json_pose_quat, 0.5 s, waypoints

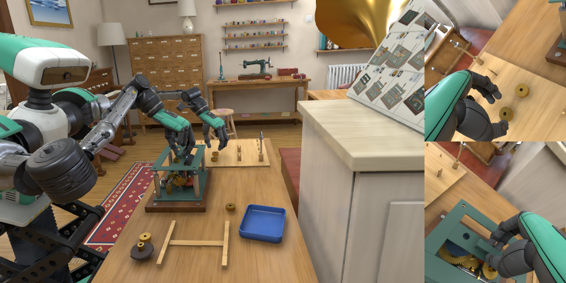R 525 -9 134, 0 0 -100, 100 -1 0, 8, tips 15 36 124, 23 59 125, 5 59 125, -10 43 56, -22 42 51. L 609 250 52, 0 0 -100, -90 44 0, 36, tips 15 -21 124, 24 -72 125, 7 -72 126, -10 -40 66, -21 -39 59. Base. Camera 690 -790 435, -8 94 -33, 100 7 -6
{"right": {"position": [0.525, -0.009, 0.134], "rotation": [0.001, -0.710, -0.705, 0.001], "gripper": 0.008, "thumb": [0.015, 0.036, 0.124], "index": [0.023, 0.059, 0.125], "middle": [0.005, 0.059, 0.125], "ring": [-0.010, 0.043, 0.056], "little": [-0.022, 0.042, 0.051]}, "left": {"position": [0.609, 0.250, 0.052], "rotation": [0.001, 0.530, -0.848, 0.002], "gripper": 0.036, "thumb": [0.015, -0.021, 0.124], "index": [0.024, -0.072, 0.125], "middle": [0.007, -0.072, 0.126], "ring": [-0.010, -0.040, 0.066], "little": [-0.021, -0.039, 0.059]}, "base": [0.000, 0.000, 0.000]}

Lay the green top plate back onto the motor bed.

{"right": {"position": [0.524, -0.009, 0.123], "rotation": [0.001, -0.710, -0.704, 0.000], "gripper": 0.000, "thumb": [0.016, 0.059, 0.114], "index": [0.021, 0.049, 0.121], "middle": [0.005, 0.046, 0.118], "little": [-0.021, 0.042, 0.051]}, "left": {"position": [0.608, 0.250, 0.052], "rotation": [0.000, 0.531, -0.847, 0.003]}}
